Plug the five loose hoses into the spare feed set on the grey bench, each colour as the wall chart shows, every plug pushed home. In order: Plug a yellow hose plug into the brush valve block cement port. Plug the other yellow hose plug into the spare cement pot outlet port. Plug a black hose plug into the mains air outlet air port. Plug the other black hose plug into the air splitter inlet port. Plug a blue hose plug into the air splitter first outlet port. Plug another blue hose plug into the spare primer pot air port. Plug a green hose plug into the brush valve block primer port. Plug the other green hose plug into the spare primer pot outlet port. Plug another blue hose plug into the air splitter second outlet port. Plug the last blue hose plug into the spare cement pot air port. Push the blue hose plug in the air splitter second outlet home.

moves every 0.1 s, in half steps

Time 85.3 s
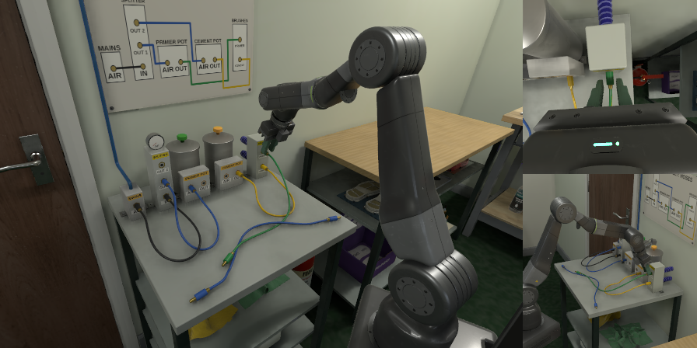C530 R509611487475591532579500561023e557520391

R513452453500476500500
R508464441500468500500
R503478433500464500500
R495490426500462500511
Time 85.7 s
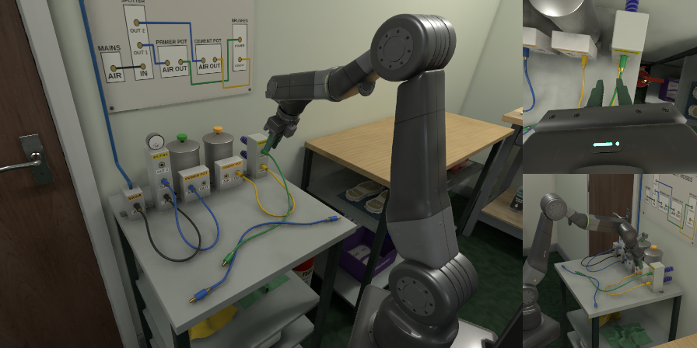C530 R510605475468591526562500578023e563515382

R489496424500460500500
R486500427500462500500
R483502428500462500500
R482502427500462500500
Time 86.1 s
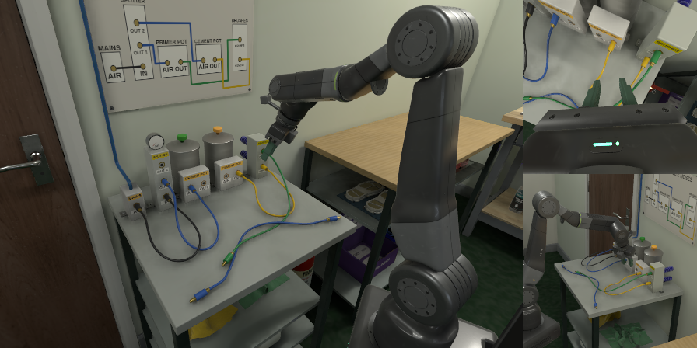C530 R507605459462591516538499593034e567513375

R480502427500462500500
R481504429500462500500
R478504431499462502500
R479504429497462501500
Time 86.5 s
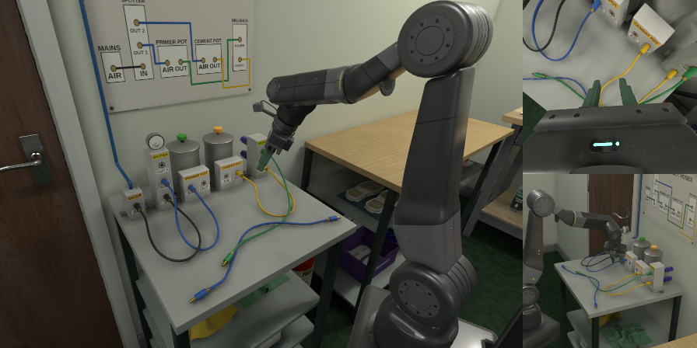C530 R502606444458591505510499599034e568511370

R479502429498460499500
R479504429500460500500
R478504431500462500500
R481504429500462500500
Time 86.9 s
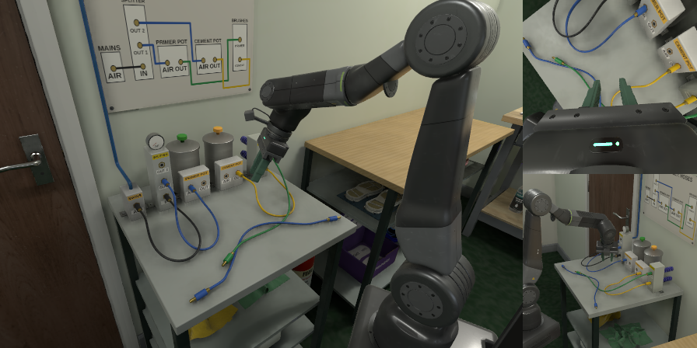C530 R498607429459591493481500598034e569510366

R481504429500462500500
R479504429500462500500
R478502431499462502500
R480504431497462501500
